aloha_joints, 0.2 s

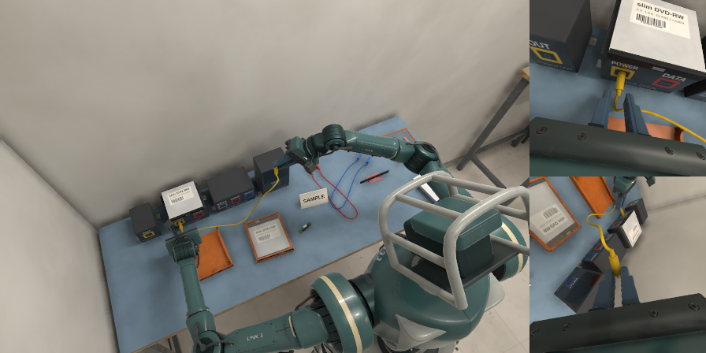R joints 82 8 -66 83 -105 61 -86, 533 149 281, 31 70 -64, 25 59 77, 11. L joints 22 70 -29 83 -113 38 7, 554 519 46, 70 1 -71, 2 -100 0, 20. Torso joints 416. Base. Camera -62 410 1196, 52 -19 -83, -39 -92 -4
[0.381, 1.213, -0.502, 1.456, -1.974, 0.662, 0.121, 0.19, 1.436, 0.145, -1.150, 1.445, -1.831, 1.073, -1.493, 0.10, 0.416, 0.000, 0.000, 0.000]

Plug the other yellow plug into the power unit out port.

[0.362, 1.251, -0.488, 1.488, -1.946, 0.660, 0.134, 0.19, 1.442, 0.112, -1.151, 1.407, -1.818, 1.069, -1.523, 0.00, 0.416, 0.000, 0.000, -0.001]
